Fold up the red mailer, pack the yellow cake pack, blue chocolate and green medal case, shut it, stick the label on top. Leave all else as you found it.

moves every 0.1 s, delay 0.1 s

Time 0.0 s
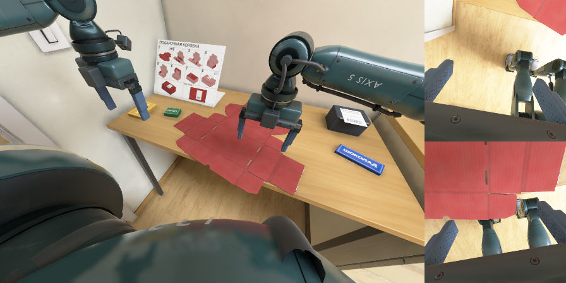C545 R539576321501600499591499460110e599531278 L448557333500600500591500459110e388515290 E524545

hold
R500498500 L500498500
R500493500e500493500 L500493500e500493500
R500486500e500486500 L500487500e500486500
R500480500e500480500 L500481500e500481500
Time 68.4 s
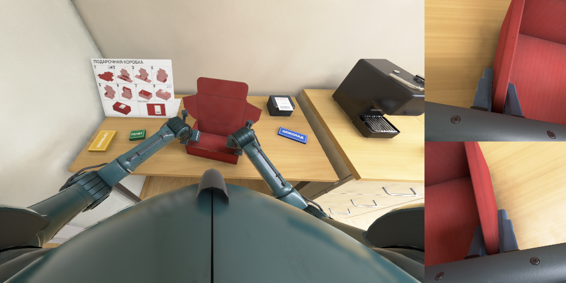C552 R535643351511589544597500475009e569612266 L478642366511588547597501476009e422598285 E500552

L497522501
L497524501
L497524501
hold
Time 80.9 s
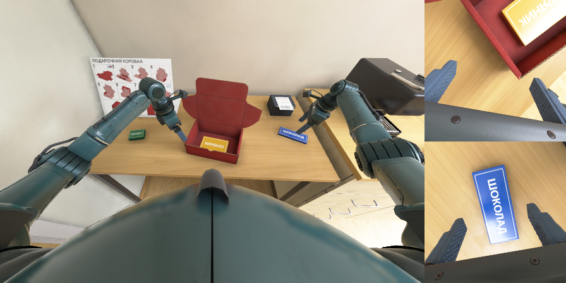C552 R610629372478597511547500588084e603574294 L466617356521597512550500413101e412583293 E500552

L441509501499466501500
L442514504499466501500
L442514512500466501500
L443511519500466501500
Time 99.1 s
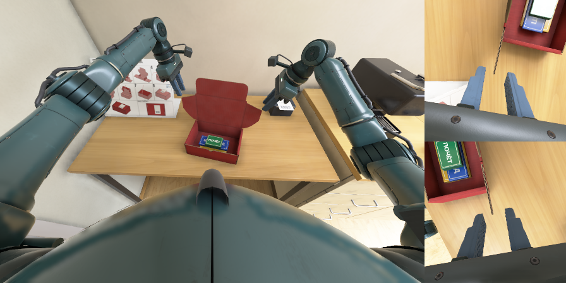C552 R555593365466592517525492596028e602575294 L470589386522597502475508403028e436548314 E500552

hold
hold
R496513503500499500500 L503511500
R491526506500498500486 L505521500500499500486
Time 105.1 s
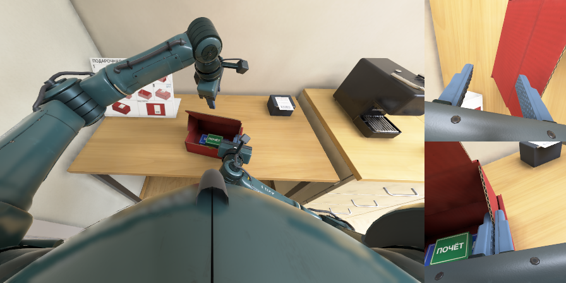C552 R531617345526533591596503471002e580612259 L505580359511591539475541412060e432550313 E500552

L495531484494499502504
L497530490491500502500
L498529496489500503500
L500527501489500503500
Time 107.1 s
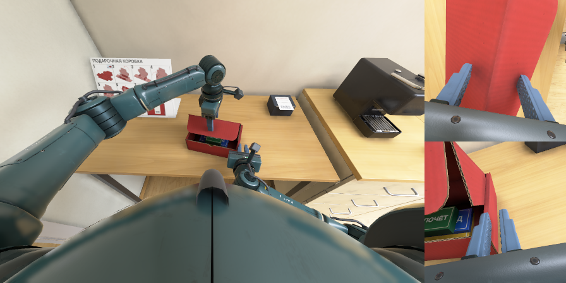C552 R536624339514541590599500484013e593609253 L504604355502600508473508404063e439560313 E500552

hold
hold
hold
hold
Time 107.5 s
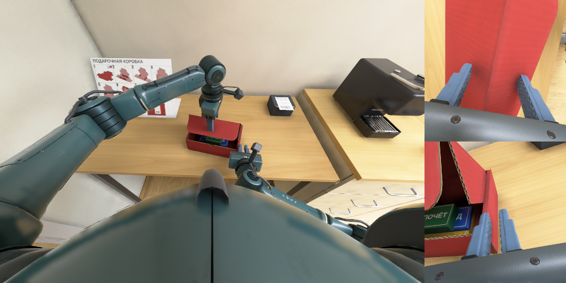C552 R536625339512541591599502487013e595609253 L504604355502600508473508404063e440560313 E500552

L502506508501498500495
L503511514502497499492
L503513512504498498500
L501513506507499498489
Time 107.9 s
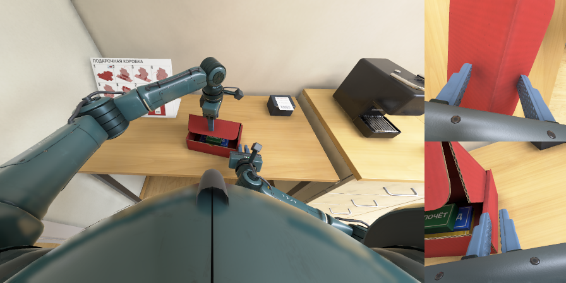C552 R536625340512541591599502487013e595609253 L504607358502600509475510404063e441560313 E500552

L501514501508500497500e486507496
L501516500509500497500
L500516499509499497495
L499517497508499498500
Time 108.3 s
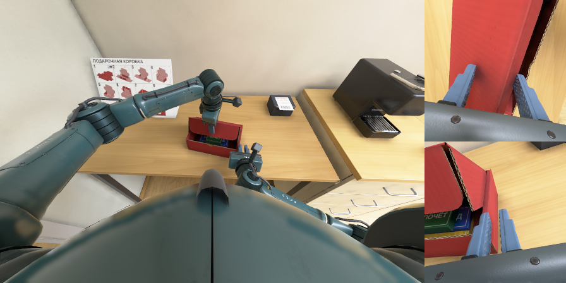C552 R536625340512541591599502487013e595609253 L504612358505598521475522405051e437563312 E500552

L498520494504500499497
L498522493500500500508
L497519489495500501500
L496516485490500502521
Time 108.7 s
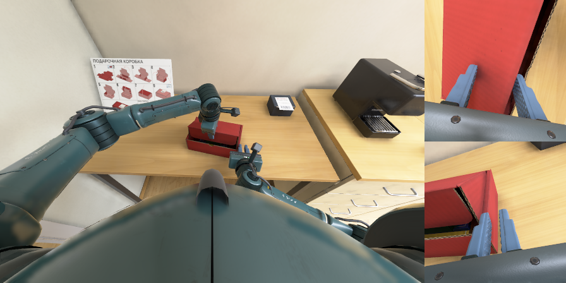C552 R536625340512540591599502487013e595609253 L504618355506596526476527407054e433567310 E500552

L496514486488500503500
L497515489487500503508
L497519491488500503500
L498519494491500502500
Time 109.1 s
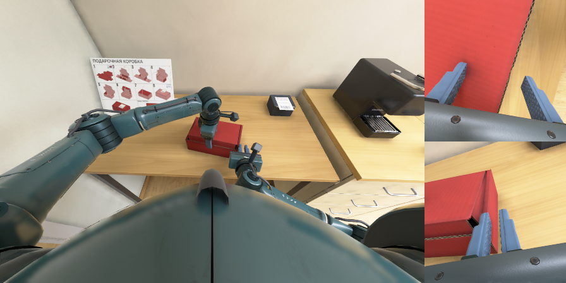C552 R536625339512541591599502487013e595609253 L502623350503599510475511404076e434569309 E500552

L499513496495500502500
hold
hold
R500492498 L500482500
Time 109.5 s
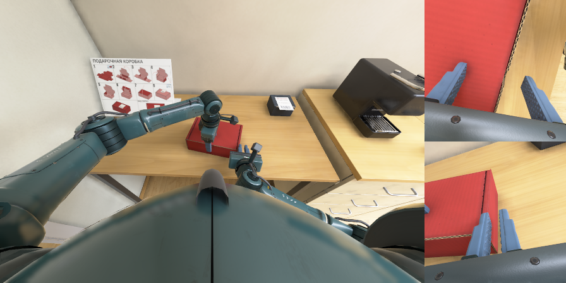C552 R536625339512541591599502487013e595609253 L502627348501600505475505403076e437571309 E500552

R502478498497499497513 L499465504500498499460
R518478514497495491500e518486516 L498465520504492494460
R537492531495490483500e535473522 L496481533507486490460
R547499541493486477500e542464523 L495490543505481488460
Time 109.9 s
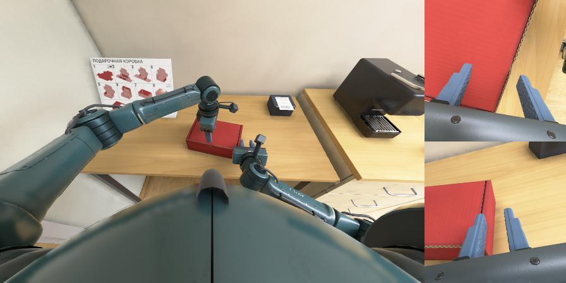C552 R541619343511543590599492492026e598606256 L501616353506599509483510402058e435567310 E500552

R547500540492484474500e539460521 L496491544500480488460
R545499538492483472500 L496490543495481491460
R545499538492482472500 L497491540492484493464
R545500539491482472500 L498495526495490496500
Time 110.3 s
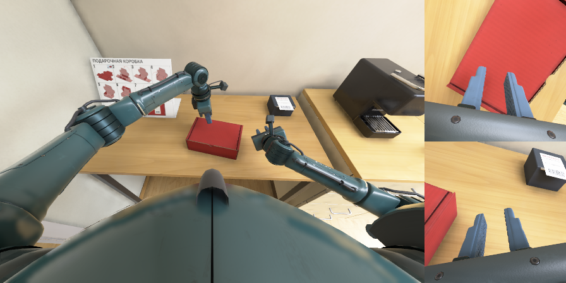C552 R560619359508549587588455518026e614591265 L499611371518598510512508401022e437565311 E500552

R545500538491483472500
R544499537492482472500 L500500501500500500500
R544499537492482472500 L500500500
R545500538492482472500
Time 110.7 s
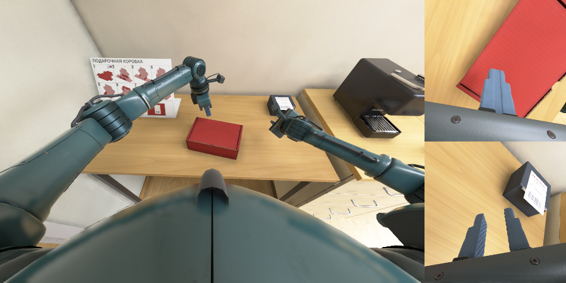C552 R580619376508556582555429544026e621577272 L499611376520598508518504402000e442562312 E500552

R544501538492483472500
R545500539493486477500
R543500537495490483500
R528500523498494491500
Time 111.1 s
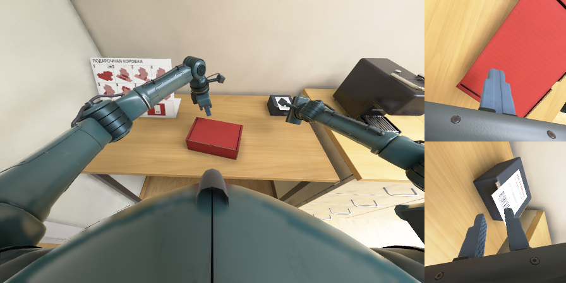C552 R599619393511561578516421560026e620568280 L499610376520598508518504402000e442562312 E500552

R510501508
L500500499
hold
hold
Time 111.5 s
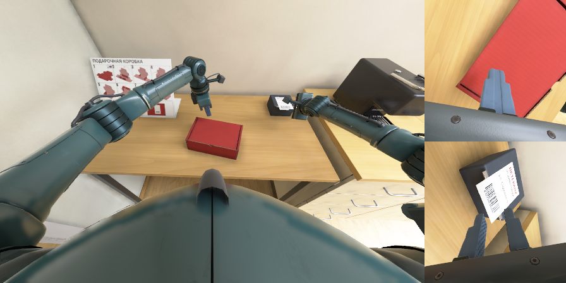C552 R604619397511561578509421561026e618566284 L499610375520598508518504402000e442562312 E500552

hold
R501511502509498499496
R501520505519495498500
R501521508521494498500
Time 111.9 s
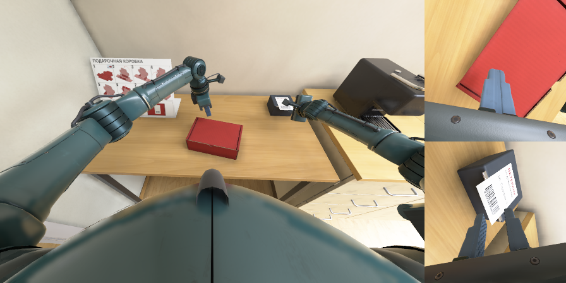C552 R605621397511554583508416554022e618568283 L499611375520598508518504402000e442562312 E500552

R501512512519494498500
R501508514517495498500
R501510513511497498500
R502511512
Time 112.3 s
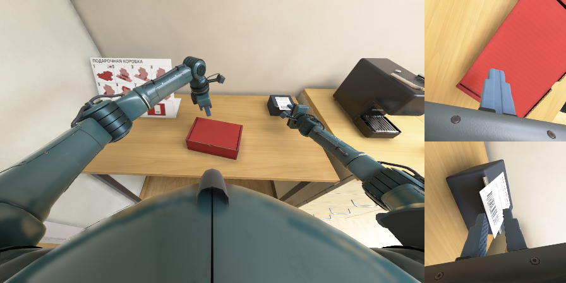C552 R604626403504530595502405530022e609585279 L499611375520598508518504402000e442562312 E500552

R501505510
R500500505501500500500
R500500501
hold
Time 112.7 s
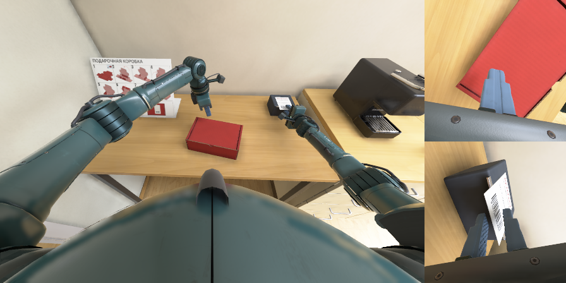C552 R605628406504528596501404528022e601590282 L499611375520598508518504402000e442562312 E500552

R500500500500500500478
hold
hold
hold
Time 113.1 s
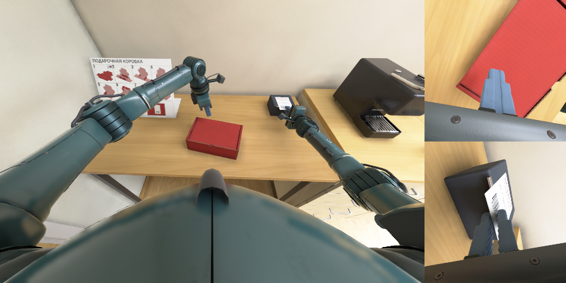C552 R605628406504528596501404528005e601590282 L499611375520598508518504402000e442562312 E500552

hold
hold
hold
R500496496
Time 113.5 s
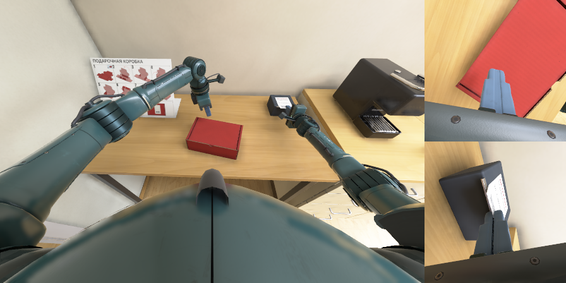C552 R605626407503526597501403526000e601590282 L499611376520598508518505402000e442562312 E500552

R500479490
R500464482
R499461477
R484470477
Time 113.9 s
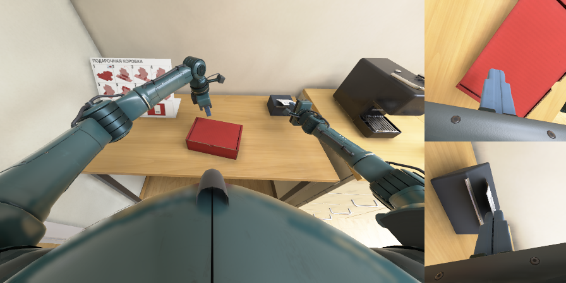C552 R605617401504528596501404528000e612584278 L499610376520598508518504402000e442562312 E500552

R463480477500500500500
R448488477
R443488476
R444489476
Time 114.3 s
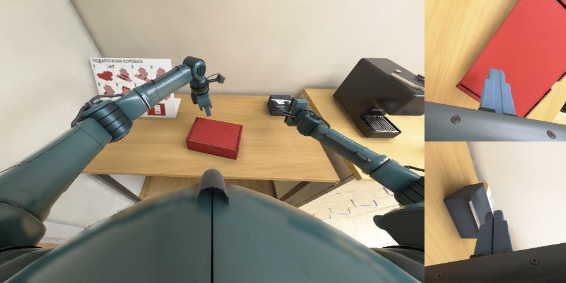C552 R589609391504528596501404528000e619580271 L499611375520598508518504402000e442562312 E500552

R444492475
R445494474e487513504
R445497472
R446500472500501500500
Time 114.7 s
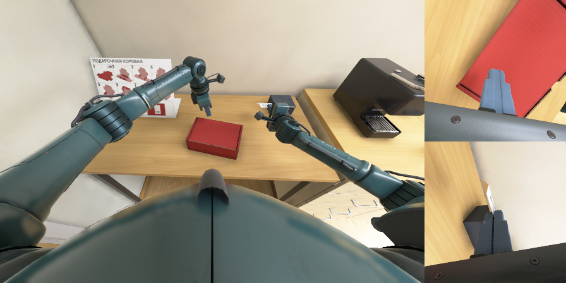C552 R565605379504528596501404528000e615585271 L499611375520598508518504402000e442562312 E500552

R447503471500502500500
R446504471499505500500
R446505474499508500500
R446507477498511500500e443525512
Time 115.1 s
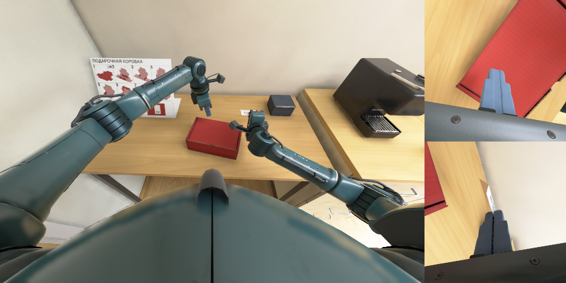C552 R542606367509529595503404529000e603595274 L499611375520598508518504402000e442562312 E500552

R445509479498512500500e437521512
R444509482498509500500e438516509
R443510483499505500500e442511505
R457507487
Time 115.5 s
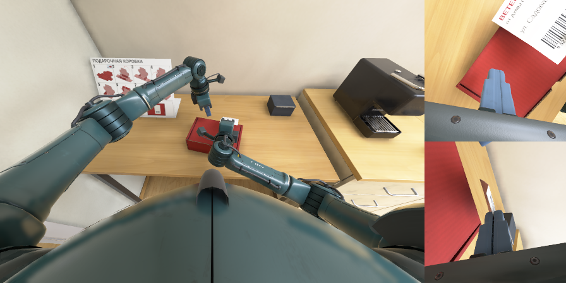C552 R519610358522531592507405530000e577605278 L499611375520598508518504402000e442562312 E500552

R480503494500501500500
hold
hold
hold
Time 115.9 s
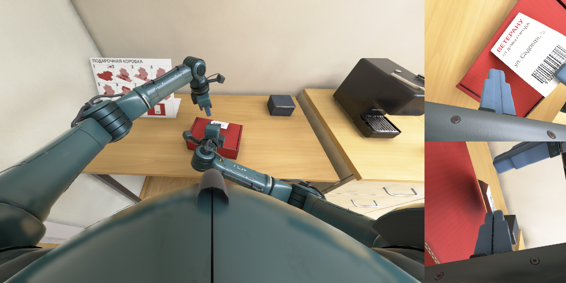C552 R510611356524531592508405530000e566606278 L499610375520598508518504402000e442562312 E500552

R500500500
R500502498
R499509493501498500500
R498517489502497500500 L504501498
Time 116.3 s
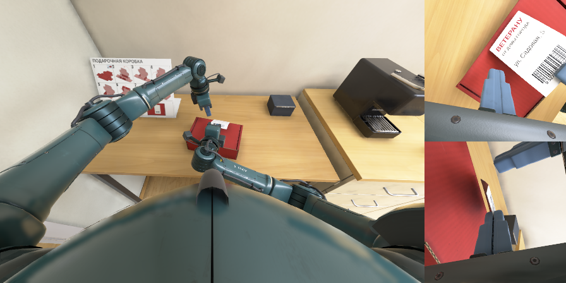C552 R510612355524531592508405530000e566606278 L499611375520598508518504402000e442562312 E500552

R498520490502498499500 L522507493
R499519493502500499500 L537515488
R499516494502500500500 L535527488
R499513496502500500500 L523535491
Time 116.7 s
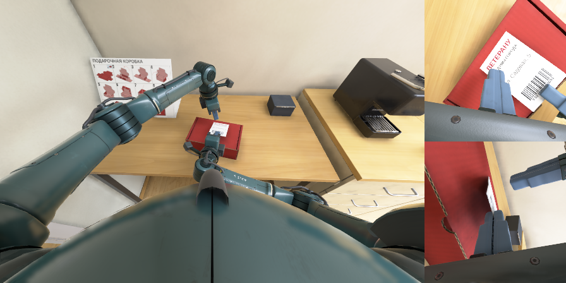C552 R509620352522528594506404527000e568608274 L509615372520598508517504402000e447564312 E500552

R499507498 L510531495e510510496
L504520498
L500508501
hold
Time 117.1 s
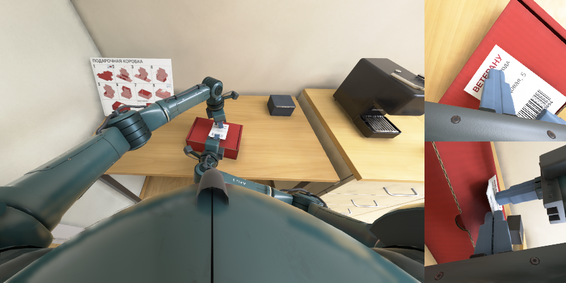C552 R509622351522526594506404526000e568609273 L513625371520598508518505402000e453568310 E500552

hold
hold
R500500499500500500510
hold
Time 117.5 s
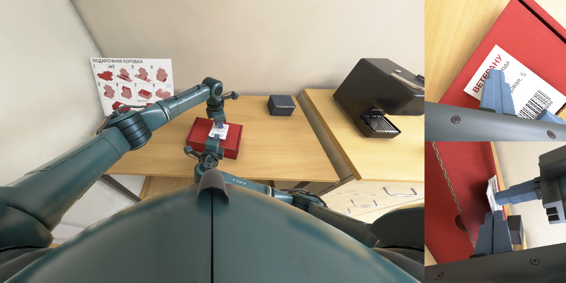C552 R509622351522526594506404526001e568609273 L513625371520598508518504402000e453568310 E500552

hold
R500500500
R500499499
R497497489
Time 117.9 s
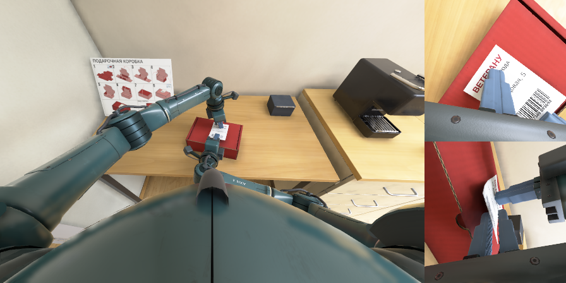C552 R509622351522526594506403525010e568609273 L513625371520598508518505402000e453568310 E500552

R499495479 L500505500
R514493477
R531491481501501499500e532499491 L500503500
R541490487 L500497500
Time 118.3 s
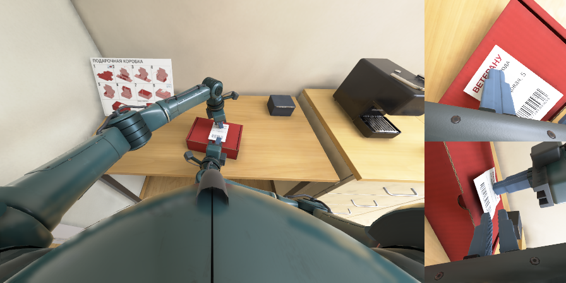C552 R513619342522526594506404526010e571610270 L513625371520598508518505402000e453568310 E500552

R543490492501501500500 L499492496
R543491493501501500500 L494491480
R538492493501501500500 L491496467
R523495497 L492507475
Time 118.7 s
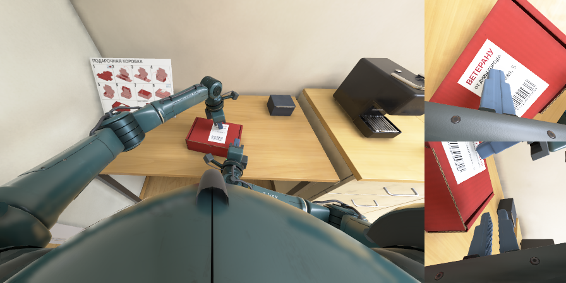C552 R531615338523525594506403524010e587608265 L512623365520598508518505402000e448569310 E500552

R508498499 L497513491
L500510499
R500500500500501500524 L501501500
L500495500500500500500
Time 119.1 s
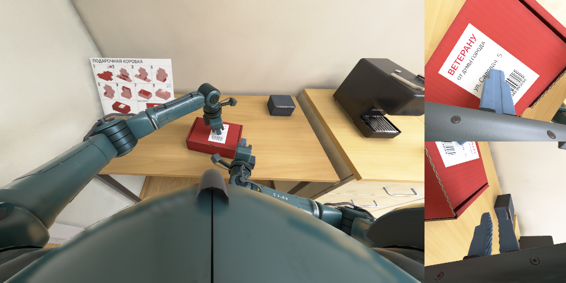C552 R535614337523525594506403524010e593606263 L511626361520598508518505402000e443573308 E500552

L499490496
L494490480
L492497467e472506493
L493507475
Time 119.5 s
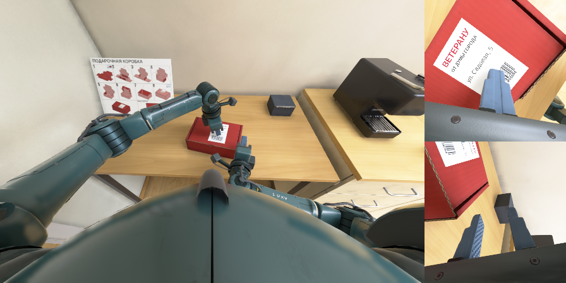C552 R534615337524525594507403524034e593606263 L509623355520598508518505402000e439573308 E500552

L498512490
L501510499
L500499501500500499530
L497478500
